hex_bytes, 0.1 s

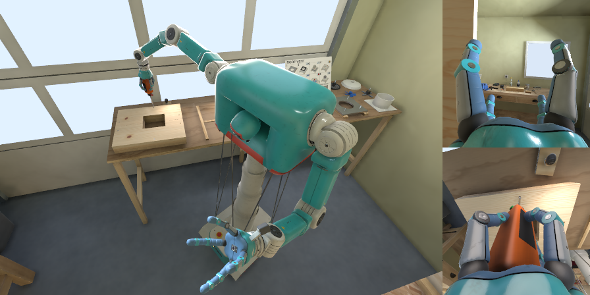R -454 694 1240, -5 100 1, 78 5 -63, 35, tips 0 -24 121, 25 0 120, 0 24 120, -24 0 121. L -13 492 164, -78 -51 -35, 9 -65 76, 126, tips 0 73 123, 73 0 123, 0 -73 123, -73 0 123. Base. Camera 910, 2 70 71, 100 -3 0

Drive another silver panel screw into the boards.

7FD803805800800800D77800800800800800800800800800800800800800800800800800800000800800800800800800800800800800800800800800800
